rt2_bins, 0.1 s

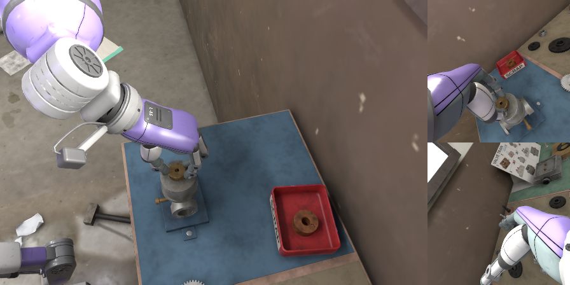R 468 -352 270, 88 37 -29, 26 -90 -36, 96, tips 15 -12 123, 21 106 124, 4 106 125, -13 107 122. L 492 -12 133, 0 0 -100, -98 19 0, 20, tips 15 -28 124, 25 -63 126, 6 -62 125, -10 -40 62. Camera 470 -280 611, 16 52 -84, 96 -28 1

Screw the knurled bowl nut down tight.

0 128 128 128 128 128 128 0 128 128 128 128 128 128 128 128 128 128 128 128 128 128 128 127 127 90 242 128 128 128 128 128 128 128 129 127 128 128 127
